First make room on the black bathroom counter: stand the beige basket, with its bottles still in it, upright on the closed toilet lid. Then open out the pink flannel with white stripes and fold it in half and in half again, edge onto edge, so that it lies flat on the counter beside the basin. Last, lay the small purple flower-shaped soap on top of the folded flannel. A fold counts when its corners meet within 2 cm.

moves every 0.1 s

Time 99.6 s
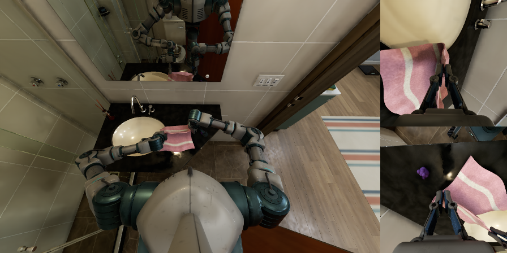C562 R507700345500600508431506428003e582654314 L453703341495574567494433574004e379656283 E500562

R504521466493500500500 L504519466513500502500
R504517473494500500500 L503517473510500502500
R503513480496500500500 L503514480507500501500
R502507488497500500500 L502508490504500500500
R501502496 L501502497
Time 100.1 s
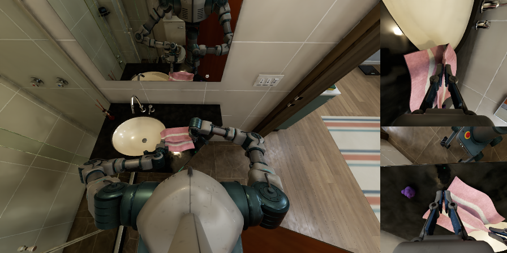C562 R508708335500600500431500428003e584660310 L454711331495564576495424564004e379663274 E500562

hold
hold
hold
hold
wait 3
R502500491 L501498494
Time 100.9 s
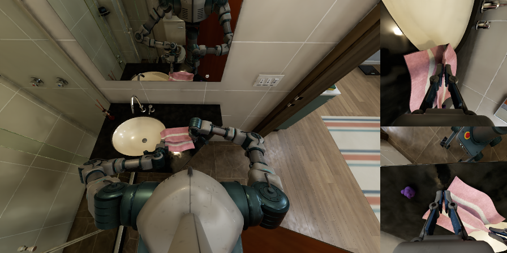C562 R508708335500600500431500428003e584660310 L454711331495565576495424564004e379663274 E500562

R503501483 L502498489
R503503481 L502500487
R503504483 L502501488
R502507486 L502503491501500501500
R502509489 L501505493
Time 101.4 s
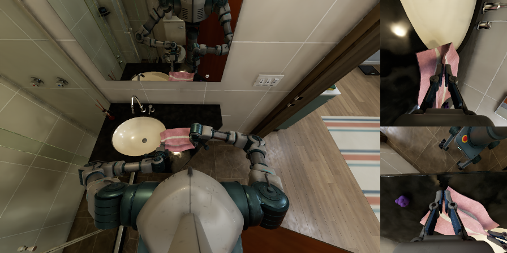C562 R509711326500600500431500428003e586663307 L455712325494564576495423564004e380665272 E500562

R502505494 L501503496
R501500497500500501500 L501500498
hold
R501499499
hold
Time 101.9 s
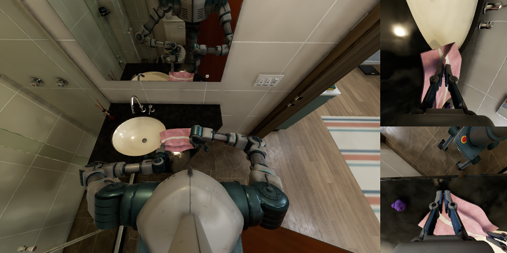C562 R509713325500600500431500428003e587664306 L455713324494564576495423564004e380665271 E500562

R501501498 L501498498
R501504496 L501499497
R501505495 L501500496
R501505495 L501500496e499499502
R501503496 L501499496
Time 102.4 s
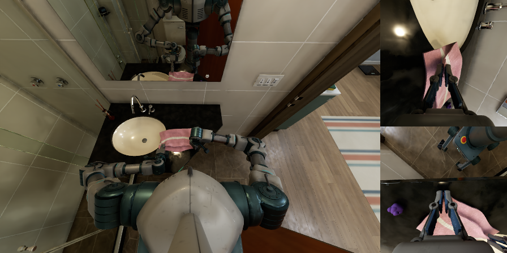C562 R509715323500600500431500428003e587665305 L455714323494564576495423564004e380665271 E500562

R501501498
hold
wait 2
R501499499500500500516 L501496500500500500522
R501499499500500500536 L501493501500500500540
L501492502500500500540
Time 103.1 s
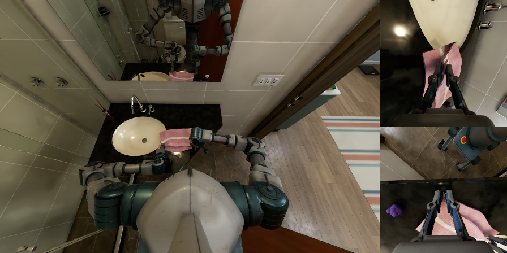C562 R509716323500600500431500428019e587665305 L455712323494565576495424564015e379665271 E500562

L501493501500500500537
L501495500
hold
hold
hold
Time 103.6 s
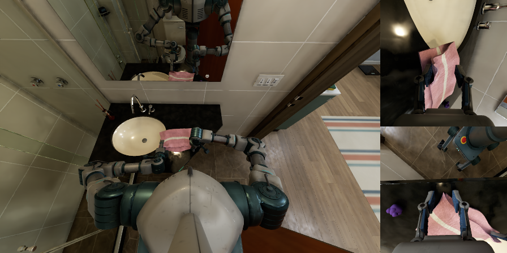C562 R509716323500600500431500428040e587665305 L455711324494565576495424564052e379664272 E500562

R501495499 L501498496497500500500
R501491499 L501497493493500499500
R501490499 L501496492492500499500
R501490499 L502496491492500500500
R501490499 L502496491491500500500
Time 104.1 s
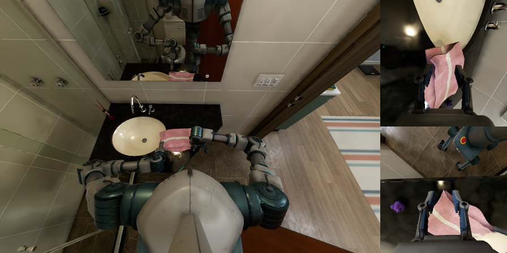C562 R509712323500600500431500428040e587664305 L455710320495574567495433574052e379663273 E500562

R501490499 L502496492491500499500
R501490499 L502496492491500499500
R502489499 L501495491491500499500
R508487498 L496493493490500499500
R517485498500501500500 L490491495489500499500
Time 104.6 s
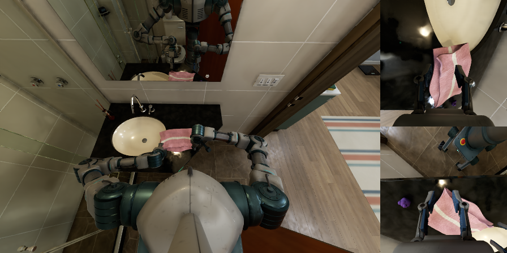C562 R511706323500600500431500428040e589662306 L453708317496585552494448585052e377660275 E500562

R530481497500502500500 L481487497486500499500
R540478495500502500500e537483491 L473485501485499498500
R539482496500502500500 L476488503486496495500
R533488496500502500503 L483493504487492492503
R526493497 L490498505489490490500
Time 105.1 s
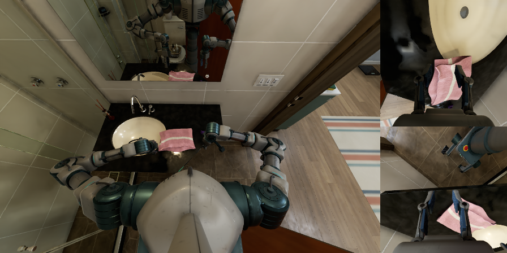C562 R530698321499600500428500430042e605655301 L441703318502596528483472594054e368645272 E500562

R521497498500500499504 L494501506491489490505
R519498498 L495502506492489490500
R519498498 L496502505492489489500
R519498498 L496502505491489489500
R519498498 L496502506491489489503
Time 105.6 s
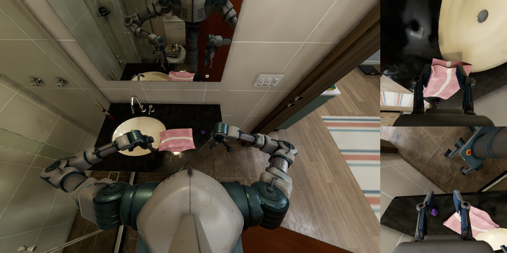C562 R540697321500600500428500430044e615652295 L439705322517598513459495591059e365640269 E500562

R519497498 L496502506492489489500
R519497499500500500503 L496502506492489490500
R519498498 L496502505491489490500
R518498498500501500503 L496502505491489489503
R518497498 L496502506491490489500
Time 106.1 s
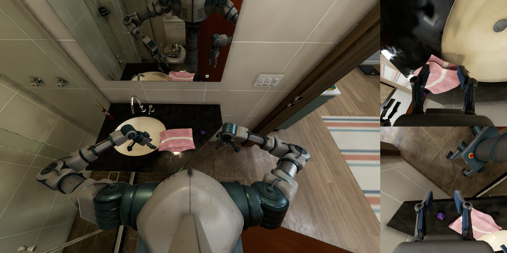C562 R550696320500600500428500431049e623648288 L436707326535594502442520579063e363639267 E500562

R519497498 L496502506491490490500
R519498498 L496502506491489490500
R518498498 L496501506491489489503
R519498498 L496501507492490489500
R519498498500500500503 L495501507491490490500
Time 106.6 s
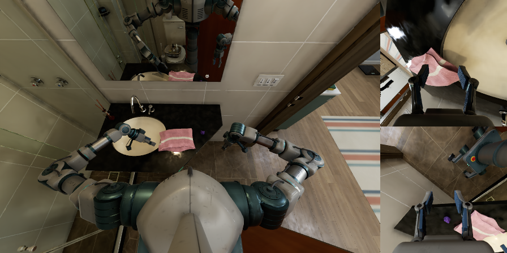C562 R560696320500600500428500431049e630643281 L433709330554584495435545561066e364640266 E500562

R518497498 L495502506491490490500
R518497498 L496502506491489489503
R519498498 L496501506491490489500
R519498498500500500503 L495501506490490490500e503506504
R519498498 L495502506490490490500e504507504
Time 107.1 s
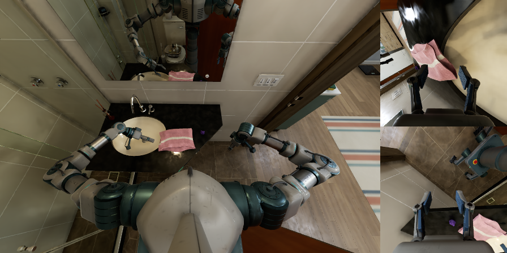C562 R570695319500600500428500431055e635637273 L430711334570571492436568536069e365643267 E500562

R519497498 L495502507491490489503e505509503
R518497498500501500500 L496502506491490489500
R518498498 L496501506491490490500
R518498498 L495501506490490490500
R518497498500500500503 L495501506491491490500
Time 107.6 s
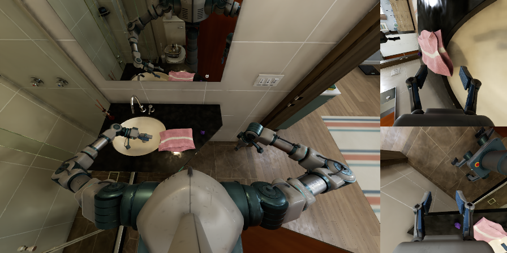C562 R580694319500600500427500431055e639631266 L428713338584554495447584510072e368648268 E500562

R515498499 L496501505493492492500
R510498499 L498500503495495494503
L499500501497497497500
R502499499 L500499500499499499500
hold
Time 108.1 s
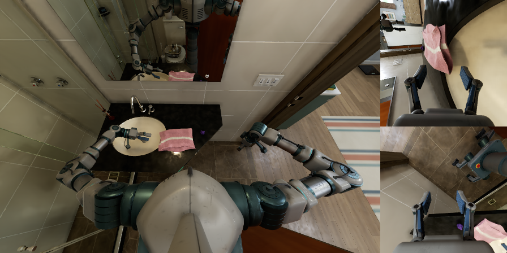C562 R584694319500600500427500431058e641628263 L427713339588547498453588501075e369652269 E500562

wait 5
R499499499
hold
hold
R500498499
hold
L501500499500500499505
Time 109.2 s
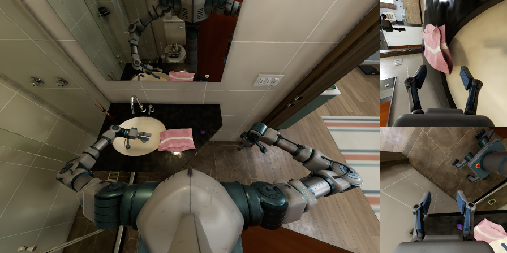C562 R583694319500600500427500431058e640628263 L427713339588547498453588501075e369652269 E500562

L507507499500500497500
L514515499500500494512
L521520499500500492500
L526521498500500492500
L526515498500500495500
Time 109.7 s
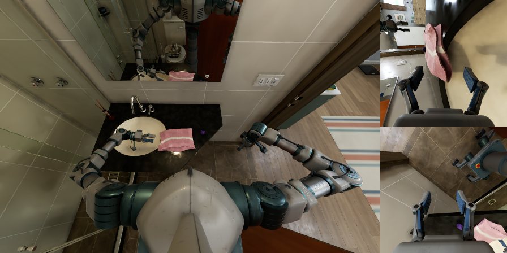C562 R583694319500600500427500431058e640628263 L436722339593536497464593501087e376661271 E500562

R500499498 L524507499500499497500
L523502499
L521500498e503502503
L518499498
L515499499
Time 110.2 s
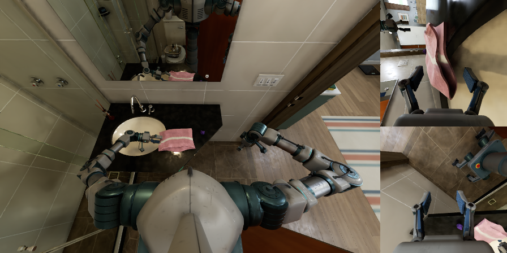C562 R583694319500600500427500431058e640628263 L448724339594534498466594501087e379665272 E500562

L509499499
L503499499
hold
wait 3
L499498499
hold
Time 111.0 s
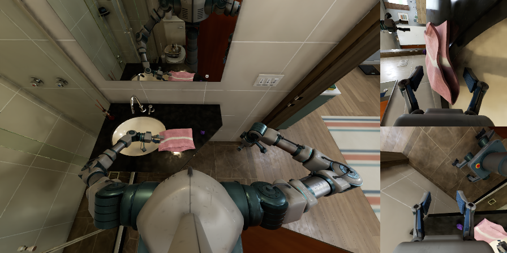C562 R583694319500600500427500431058e640628263 L450724339594534498466594500087e380665273 E500562

hold
hold
L499497499500500500487
L498496499500500500473
L497495499
L497495499500500500465
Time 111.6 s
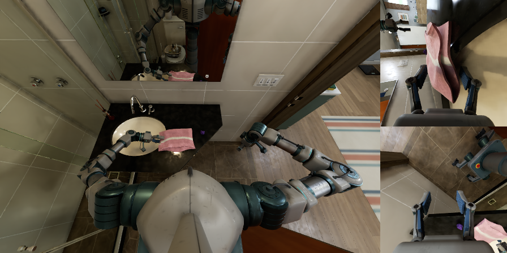C562 R583694319500600500427500431058e640628263 L449723339594534498466594500063e379665272 E500562

L497495499
L498495499501500500485
L498495499
L497496499
L498497499
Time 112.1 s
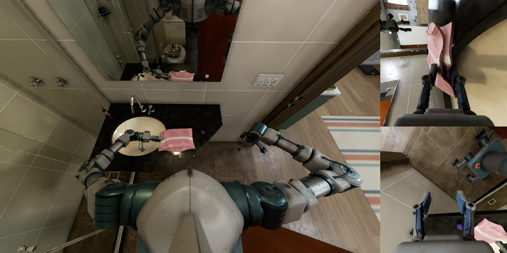C562 R583694319500600500427500431058e640628263 L448722339594534498466594501030e378663272 E500562

hold
L500498499500500500470
hold
hold
hold
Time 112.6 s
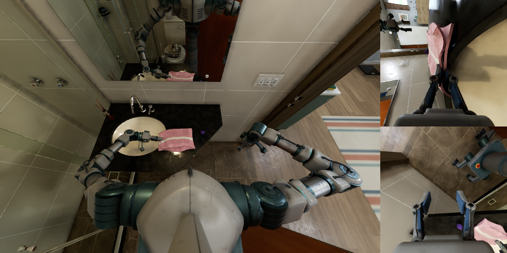C562 R583694319500600500427500431058e640628263 L447721339594534498466594501006e378663272 E500562

hold
hold
hold
L500497499500500505500
L501495499500500510500
L501492499500501514500
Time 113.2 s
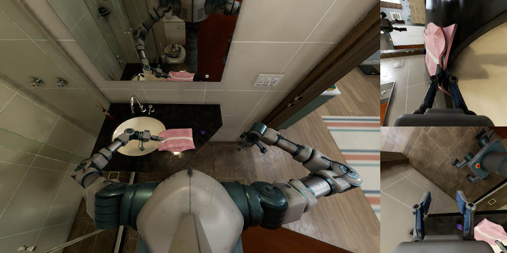C562 R583694319500600500427500431058e640628263 L448720339590543498457590501005e376661272 E500562

L501491499500501517500
L501490499500500518500
L502490498500500518500
L504492498500500518500
L505494499500499519500
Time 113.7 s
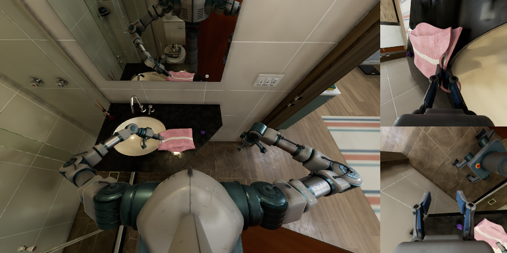C562 R583694319500600500427500431058e640628263 L449716339571571498429571502005e371650275 E500562

L505495499500499519500
L505495499500499518500
L506496499499500518500e506492519
L506496499499500518500
L506495499500499519500
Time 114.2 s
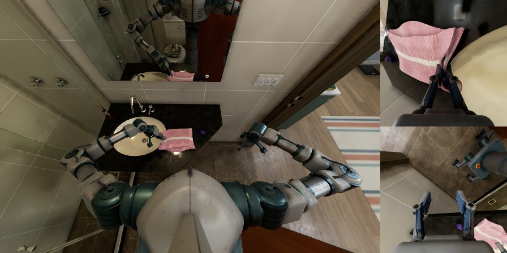C562 R583694319500600500427500431058e640628263 L452714339543590499410543501005e373645283 E500562

L506495499500499519500
L506495499499499518500
L506496499499499518500
L506496498500499518500
L506495498500499519500
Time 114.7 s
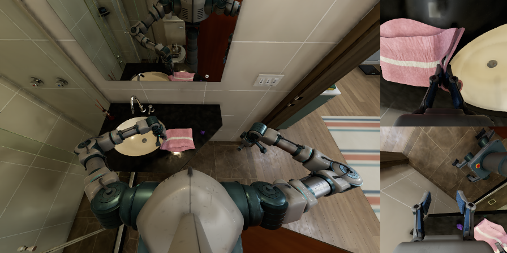C562 R583694319500600500427500431058e640628263 L455712338509600500400509499005e381646295 E500562

L507495499499499519500
L509496499499499518500
L510496499499498518500
L511496499499498518500
L511496499498498518500e538499526
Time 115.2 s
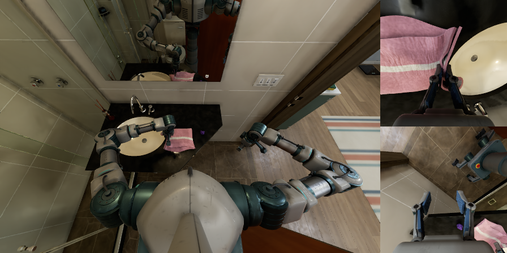C562 R583694318500600500427500431058e640628263 L460710339475597498403475496005e398647308 E500562

L512496499498498518500e540494526
L512495499499499518500e541490524
L512495499499498518500e542488522
L514495500499497517500e546489520
L520495500498496517500e552489517
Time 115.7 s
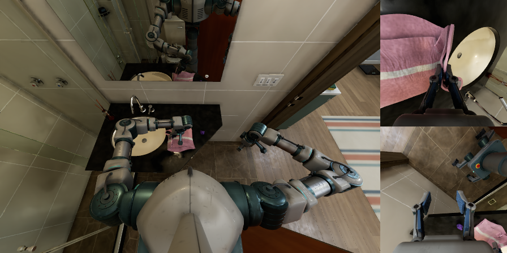C562 R583694318500600500427500431058e640628263 L468708339444583494418444493005e420642321 E500562

L532494500498494515500e562486515
L542494501498493512500e571484511
L544497501499494509500e570486504
L542500500499495505500e562490497
L537504500500497502500e553494492
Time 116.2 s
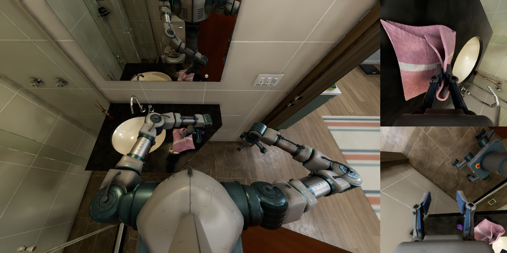C562 R582694318500600500427500431058e639628262 L490708340431570485431429486005e455635324 E500562

L532506501501498500500e546500489
L527506500
L521504499
L511502499
hold
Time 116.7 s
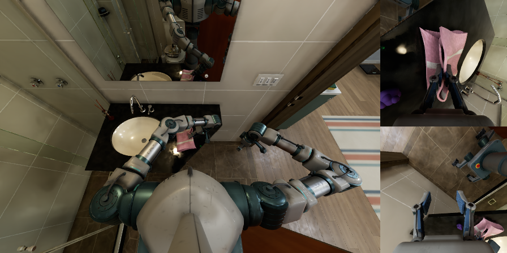C562 R582694318500600500427500431058e638629263 L501710341431571485431429485005e471637319 E500562

hold
L498498499
hold
hold
hold
L497492499497499500500
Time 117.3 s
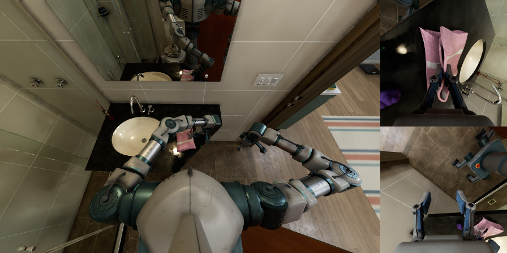C562 R582694318500600500427500431058e639629263 L501710341431571485431429485005e472637319 E500562

L495485499495499499500
L495483499495500499500
L496485499495500499500
L497490499
L498496498499500500500
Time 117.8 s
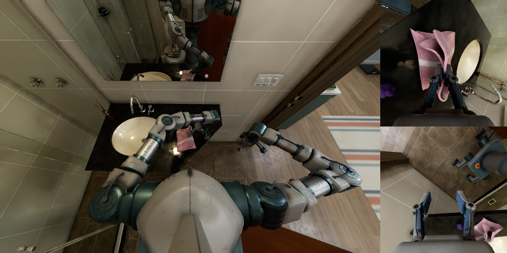C562 R582694318500600500427500431058e639628263 L500704341433571479430430490005e469634321 E500562

hold
hold
hold
hold
hold
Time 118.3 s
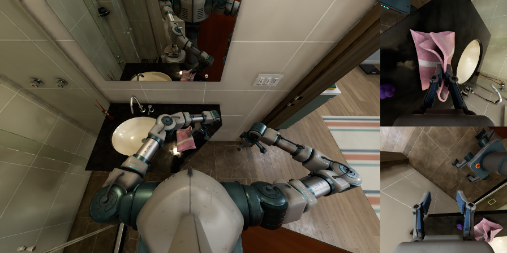C562 R582694318500600500427500431058e639628263 L500704341432571479430430490005e469634321 E500562

L498498498
hold
hold
hold
L500499491500498500500
L501500484500496500500
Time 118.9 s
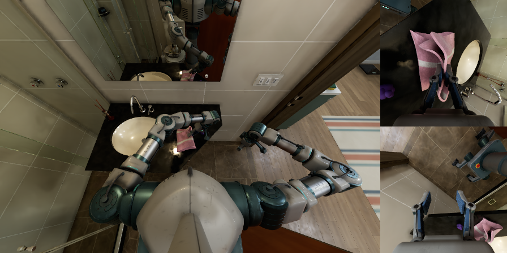C562 R582694318500600500427500431058e639628263 L500704340433571478430430490005e468634321 E500562

L500505485499496501500
L500508490
L500505494500499500500
hold
hold
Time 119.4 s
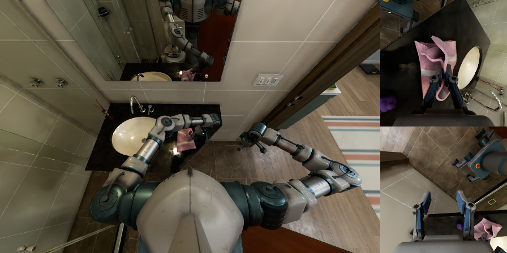C562 R582694318500600500427500431058e639628263 L501707335433570475430429487005e467636321 E500562

hold
hold
hold
hold
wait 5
L498496499498500499500
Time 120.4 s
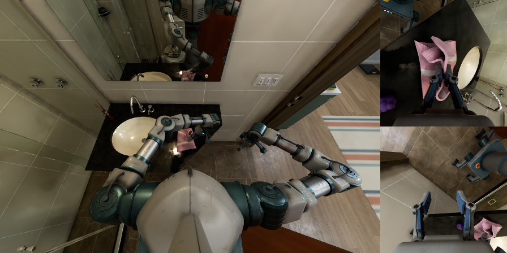C562 R582694318500600500427500431058e639628263 L501707335433570475430430487005e467636321 E500562

L497494500496500499500
L497493501495499499500
L497493500494500499500e504497498
L497493500495500498500e504495500
L497494500496500498500e503495500
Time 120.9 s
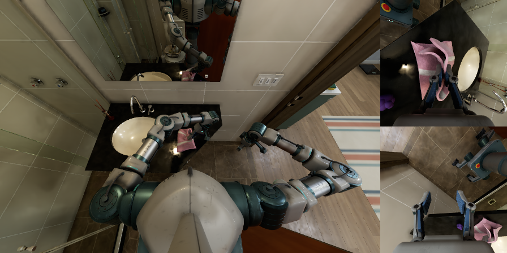C562 R582694318500600500427500431058e639629263 L500704336435570469428431493005e467635321 E500562

L497496500497500499500
L498497499
hold
hold
hold
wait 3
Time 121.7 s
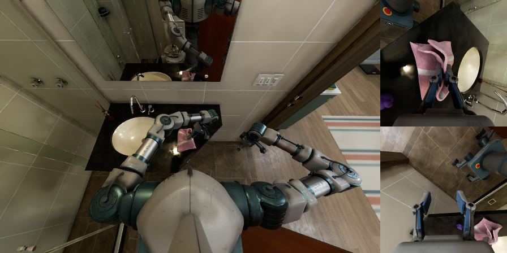C562 R582694318500600500427500431058e639629263 L499704336436569467428431495005e467634322 E500562

L499499496499498500500
L500500493498496500500
L500504494499497500500
L500508496500498500500
L500509499501499500500
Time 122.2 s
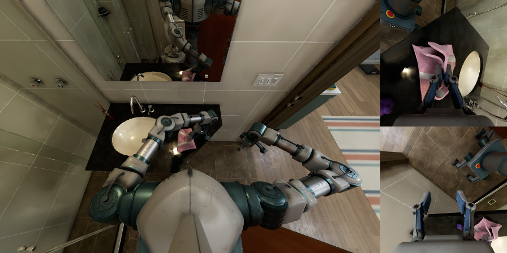C562 R582694318500600500427500431058e639629263 L500707335438569463428431493005e467636321 E500562

L499508502502501500500
L499504503503502501500
L500502504504501501500
L500501505505501501500
L499500504505502501500
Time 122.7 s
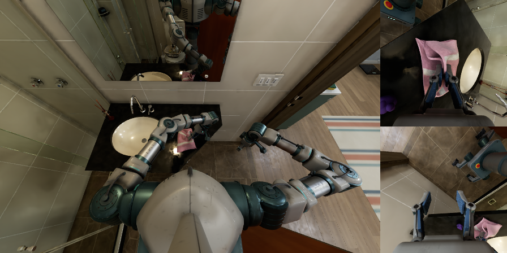C562 R582694318500600500427500431058e639629263 L500709338436570469429430490005e470638319 E500562

L499500504505502502500
L499500504504501502500
L499501503504501501500
L499501503505501501500
L499500503505501501500
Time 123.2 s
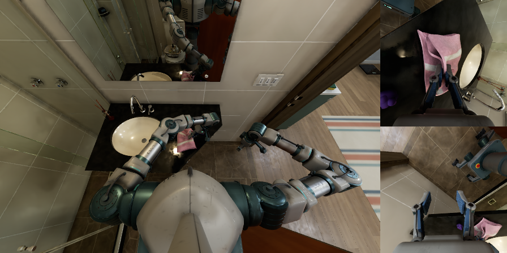C562 R582694318500600500427500431058e639629263 L501710340433571476431429486005e472638319 E500562

L499500503505501501500
L499500503505501501500
L499500503504501501500
hold
hold
